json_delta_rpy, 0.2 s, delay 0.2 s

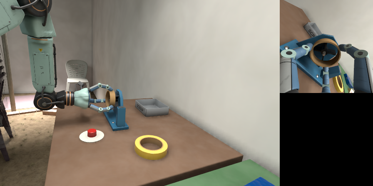R 470 270 103, 100 -3 -7, 0 -89 46, 76, tips 0 -48 147, 37 23 147, -41 21 147. Base. Camera 255 -418 327, 47 85 -25, 88 -46 8

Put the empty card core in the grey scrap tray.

{"arm": {"position": {"x": 3.5, "y": -7.7, "z": 22.8}, "rotation": {"roll": 5.0, "pitch": 5.6, "yaw": 3.3}, "grip": 0.43, "index": {"index_x": 1.2, "index_y": -1.2, "index_z": -0.9}, "middle": {"middle_x": 1.2, "middle_y": 0.5, "middle_z": -0.8}}}
